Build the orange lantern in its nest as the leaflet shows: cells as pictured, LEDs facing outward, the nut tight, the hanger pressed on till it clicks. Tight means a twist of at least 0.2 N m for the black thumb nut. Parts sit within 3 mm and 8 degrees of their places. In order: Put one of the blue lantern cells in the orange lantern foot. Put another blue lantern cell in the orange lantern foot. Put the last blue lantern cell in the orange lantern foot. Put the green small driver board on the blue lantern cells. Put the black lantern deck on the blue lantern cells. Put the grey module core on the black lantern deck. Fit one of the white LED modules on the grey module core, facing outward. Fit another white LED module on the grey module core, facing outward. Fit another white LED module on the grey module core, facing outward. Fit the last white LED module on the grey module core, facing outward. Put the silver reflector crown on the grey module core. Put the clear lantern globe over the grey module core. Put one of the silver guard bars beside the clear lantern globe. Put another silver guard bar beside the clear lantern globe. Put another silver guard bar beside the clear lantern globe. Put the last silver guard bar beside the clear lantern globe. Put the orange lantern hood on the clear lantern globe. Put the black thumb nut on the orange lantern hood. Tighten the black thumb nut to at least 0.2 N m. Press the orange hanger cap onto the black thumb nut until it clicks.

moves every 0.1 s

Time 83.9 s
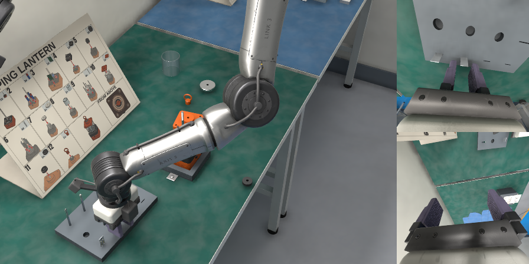C544 R389674432500600500588500453094e381657508 L454752430500600500555500583028e526681459

L500500500500500501472
hold
hold
hold
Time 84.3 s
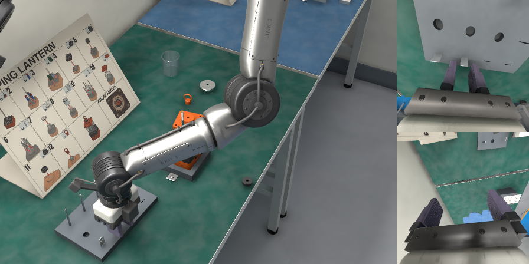C544 R389674432500600500588500453094e381657508 L454752430499600500555501583028e526681459

hold
hold
hold
hold
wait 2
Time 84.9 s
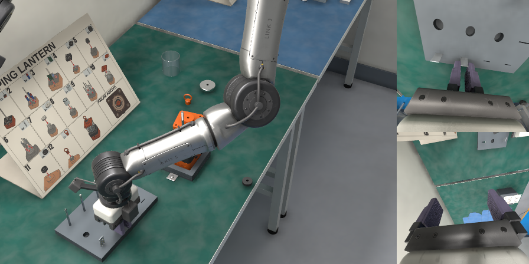C544 R389674432500600500588500453094e381657508 L454752430499600500555501583013e526681459

L500492500
L500484500e506497493
L500475500
L501472501500503499500
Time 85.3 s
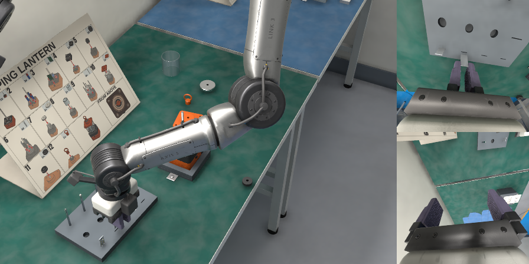C544 R389674432500600500588500453094e381657508 L454745430499600500555501583013e529680457

L502475508501513499500
L504482515500524500500
L505487518500528500500
L505488520500530500500
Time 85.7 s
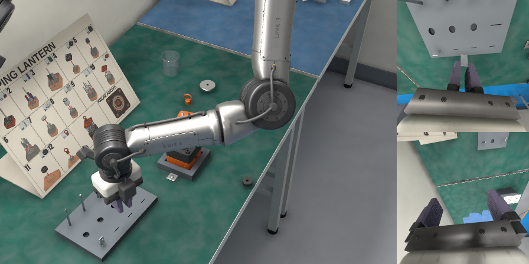C544 R389674432500600500588500453094e381657508 L455737436499600500579501561013e534679455

L505487523500536500500e512493488
L507487527500543500500e513491485
L509489530500549499500e511490485
L509490533501552499500e509490486
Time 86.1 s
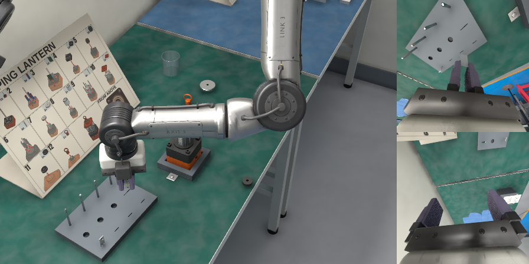C544 R389674432500600500588500453094e381657508 L458733446499600499599501511013e539676449

L509491534501553499500e506489486
L509491534500553500500e503489486
L509491534500554500500e500488486
L509491534500553500500e497488486
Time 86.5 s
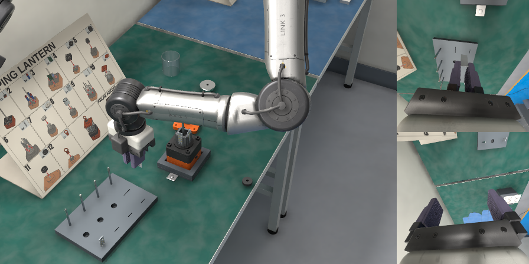C544 R389674432500600500588500453094e381657508 L462728462499600500573500432013e541672444

L509491533500553499500
L509491533500553499500
L511491535501553499500
L514491536501552500500
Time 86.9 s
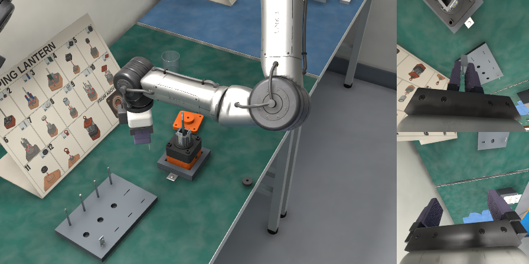C544 R389674432500600500588500453094e381657508 L466725476500600500506500400013e538667439

L519492536500549500500e490489490
L525493535500543500500e493491491
L530495529500528499500
L534499522500514499500
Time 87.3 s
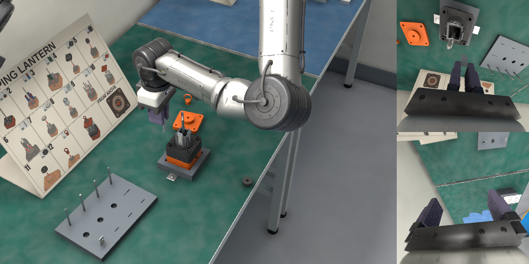C544 R389674432500600500588500453094e381658508 L476722489500600500455500411013e536664435

L527505515
L515508508
L505506503
hold
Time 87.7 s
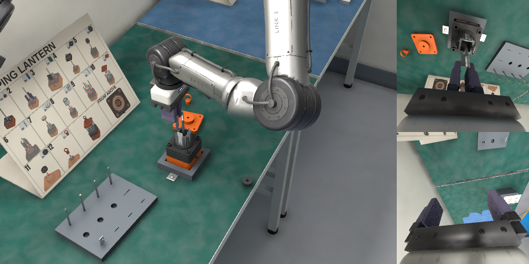C544 R389674432500600500588500453094e381658508 L482724493500600500454500411013e541665437

hold
hold
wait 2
L499500499
hold
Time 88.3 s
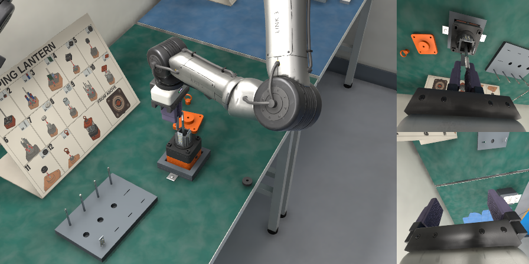C544 R389674432500600500588500453094e381658508 L482725492500600500454500411013e541665437

hold
hold
L500501500
L501503500
L501504500
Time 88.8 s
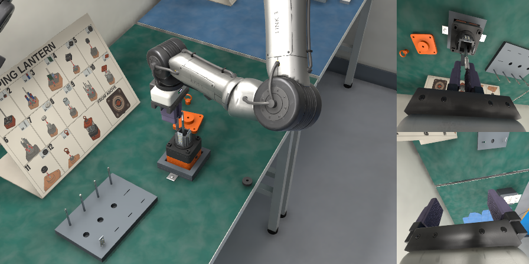C544 R389674432500600500588500453094e381658508 L482725492500600500454500411013e541666437

L500504500
L500504500
L500504500
hold
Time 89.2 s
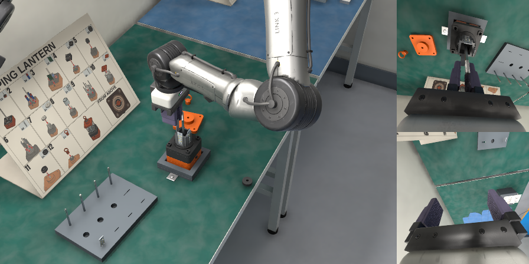C544 R389674432500600500588500453094e381658508 L482727492500600500454500411013e541666438

hold
hold
L499507500
L499514500
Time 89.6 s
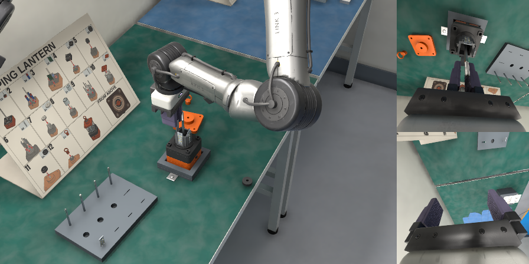C544 R389674432500600500588500453094e381658508 L482729492500600500454500411013e541666438

L500516501
L500513501
L500508500
hold
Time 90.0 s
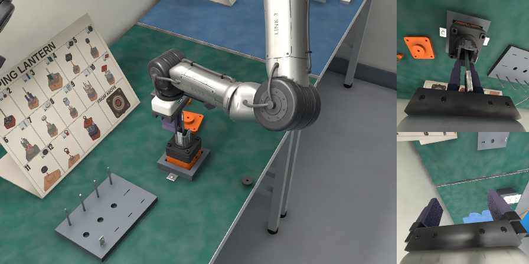C544 R389674432500600500588500453094e381657508 L482733493500600500454500411013e541668439

hold
hold
L500502499500500500510
L500502499500500500507
hold
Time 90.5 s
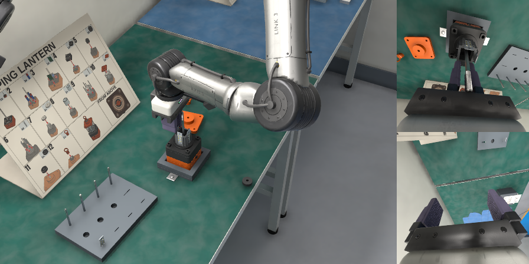C544 R389674432500600500588500453094e381658508 L482733493500600500454500411013e541668439

hold
hold
hold
hold
hold
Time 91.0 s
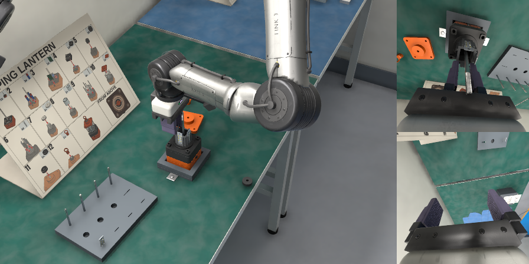C544 R389674432500600500588500453094e381658508 L482733492500600500454500411020e541668439

L499492500
L496483499
L485478494
L474480488500499500508e480490491
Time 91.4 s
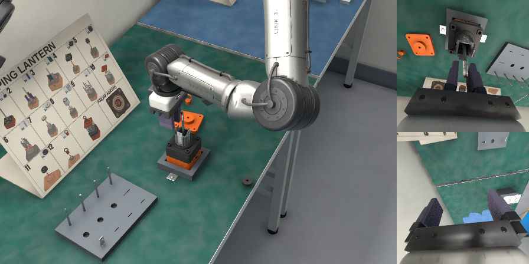C544 R389674432500600500588500453094e381658508 L480728491500600500454500411020e539666438

L468488483500495500500e480492493
L471498481500489500500e486496497
L479504481500484500500
L485505480500479500500
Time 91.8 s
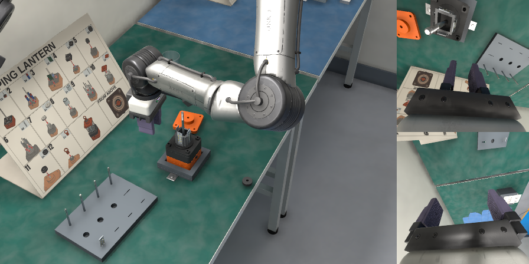C544 R389674432500600500588500453094e381657508 L468726484500600500466500406028e533664436

L488506476500473501500
L488508472500466501500
L487510467500458500500
L486512463500452500500
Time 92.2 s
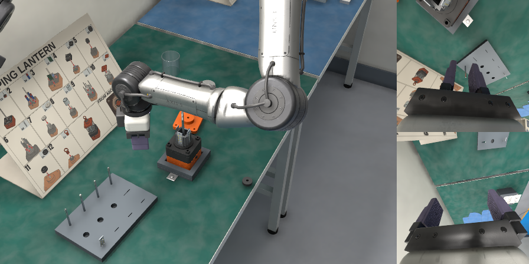C544 R389674432500600500588500453094e381657508 L463729472500600500513500401028e536667439

L486513461500448500500e504510510
L487513460500447500500e501509510
L486512460500447500500e498510511
L486512460499447501500e495511513
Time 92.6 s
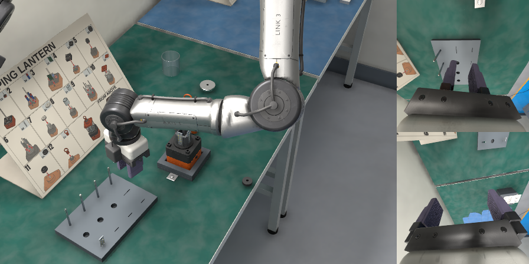C544 R389674432500600500588500453094e381657508 L458734456500600501578500437028e537671444

L487513460499447500500e492510513
L487513459499446500500e487509513
L486513459499447500500e484508512
L486512460499447501500e480506511
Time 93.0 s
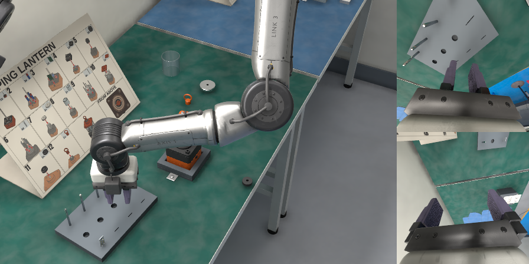C544 R389674432500600500588500453094e381657508 L453739439500600500600499509028e532675449

L487511462500449501500e478504509
L488511465500453500500e476501508
L489510470499460500500e476500505
L491508476499468500500
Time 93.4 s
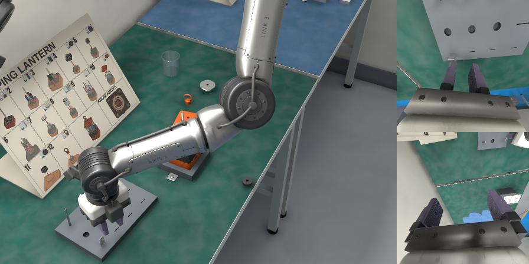C544 R389674432500600500588500453094e381657508 L448744424500600501572499569028e522676452

L494508483499479500500
L496509490499488500500
hold
hold
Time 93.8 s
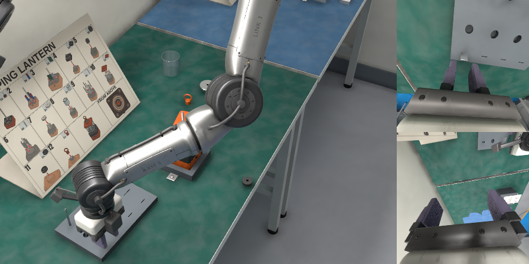C544 R389674432500600500588500453094e381657508 L446748420500600501555500583028e517676453

hold
hold
L500506500
L500511500
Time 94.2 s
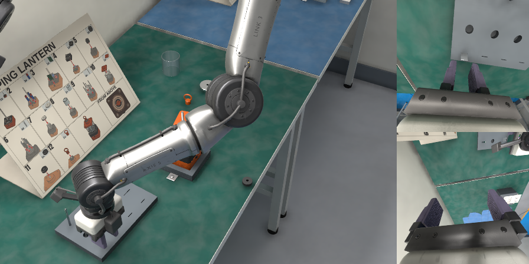C544 R389674432500600500588500453094e381657508 L446747420500600500556500583028e516676453

L500513500
L500511500
L500506500499499501500
L500502500
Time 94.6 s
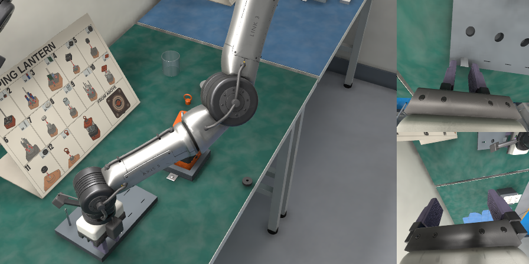C544 R389674432500600500588500453094e381657508 L446753420500600500555500583028e514676454

L501500500500500500500
L500500500500500500472
L500500500500500500500
hold
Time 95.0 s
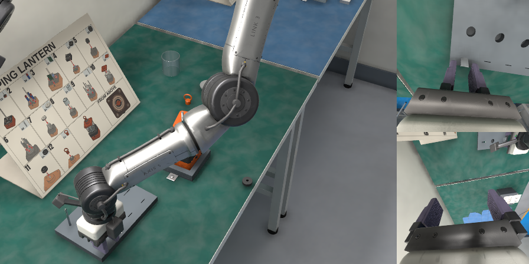C544 R389674432500600500588500453094e381657508 L447753420499600499555501583028e515676454

hold
hold
hold
hold
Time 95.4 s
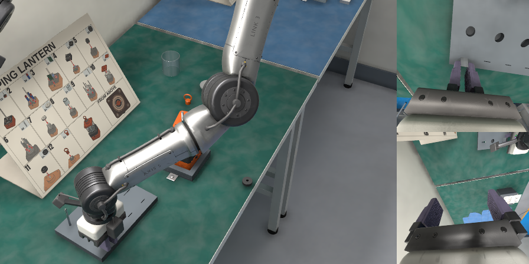C544 R389674432500600500588500453094e381657508 L447753420499600500555501583013e515676454

hold
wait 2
L500492500
L500484499
L500480499
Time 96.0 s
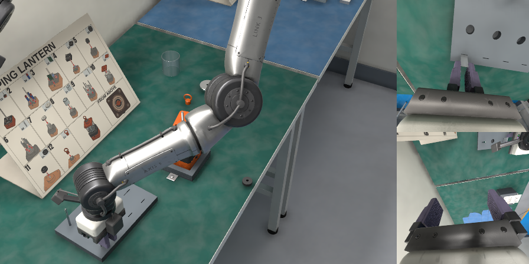C544 R389674432500600500588500453094e381657508 L447748419499600499555501583013e516676453

L501482502501503500500
L507485512500519500500
L514487521500537499500e528499491
L518486528500548499500e532497488
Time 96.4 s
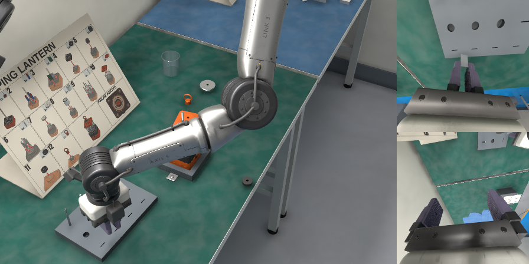C544 R389674432500600500588500453094e381657508 L450742425500600499580501560013e524676451

L518483528500551500500e531494486
L518482530501552500500e530492486
L519482530501553499500e526489484
L519482531500554499500e523487484
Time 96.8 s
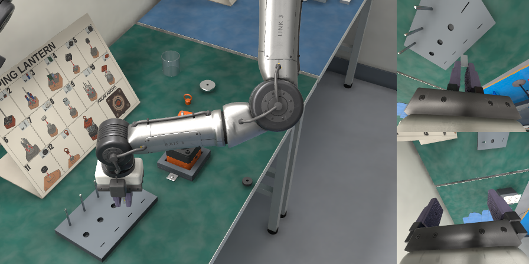C544 R389674432500600500588500453094e381657508 L458734438500600499599500489013e537673446

L519482530500554500500e521486484
L519482531501554500500e518484483
L519482530501554499500
L519481530500554499500
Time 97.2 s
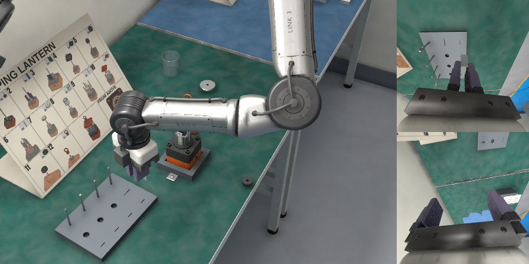C544 R389674432500600500588500453094e381657508 L464728449499600500571500429013e545667439

L519481530500554499500
L519482531500554500500
L519482530500554500500e503481484
L519482530500554500500e499480484
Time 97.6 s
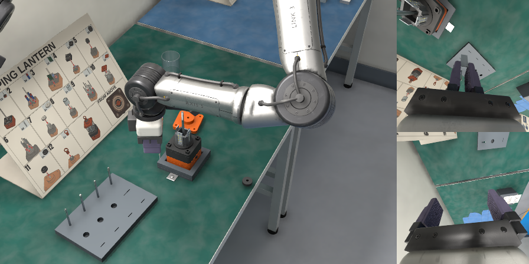C544 R389674432500600500588500453094e381657508 L473719463499600499492499400013e548660433

L518481530500554499500
L518482531500554499500
L518482531500554499500
L519481530500554499500
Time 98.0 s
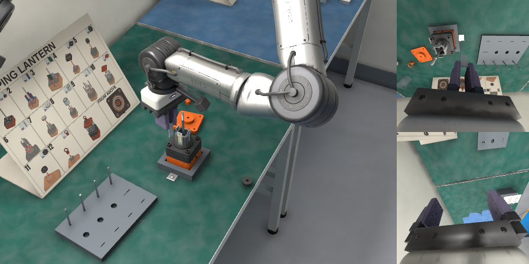C544 R389674432500600500588500453094e381657508 L481712476500600499424499435013e546653428

L519481530500554500500
L519482530501553500500e478484490
L519484531500553499500e472485490
L518487530500552499500e467488493
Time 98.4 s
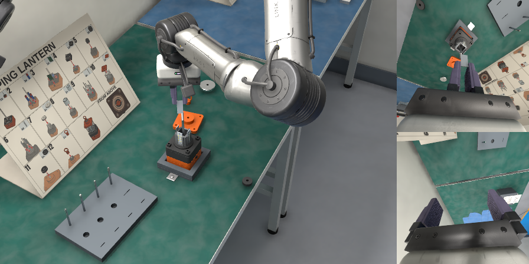C544 R389674432500600500588500453094e381657508 L489704489499600499400499506013e537647423

L516495527500548499500
L512514519500534499500
L506533510500518500500
L502543504501506500500
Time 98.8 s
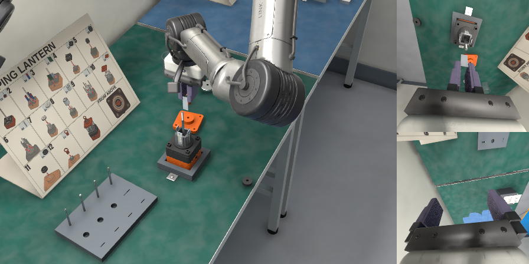C544 R389674432500600500588500453094e381657508 L493712496500600500411500546013e528648424

L501542501e512520512
L500533500500500500500e518521513
L500523500e514516510
L500511500
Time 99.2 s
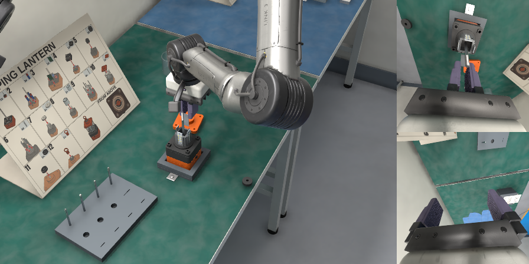C544 R389674432500600500588500453094e381657508 L493725496500600500411500546013e533655429

hold
hold
hold
L499501500
L499503500
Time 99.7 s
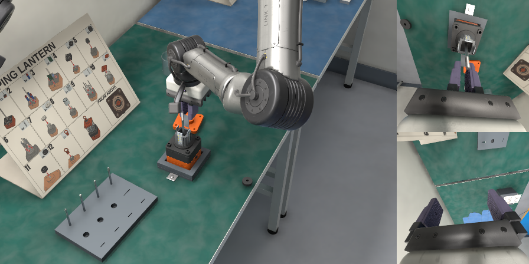C544 R389674432500600500588500453094e381657508 L493725496500600500411500546013e534656429

L500504500500501500500
L500504501
L500503500
L500503500
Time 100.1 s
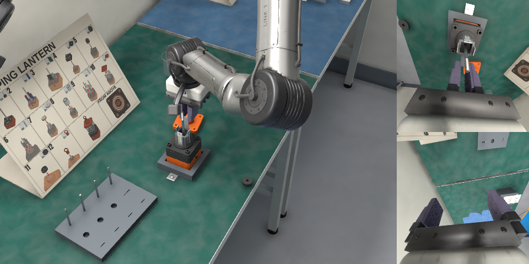C544 R389674432500600500588500453094e381657508 L493726496500600500412500547013e533656429

hold
L500501500
hold
hold
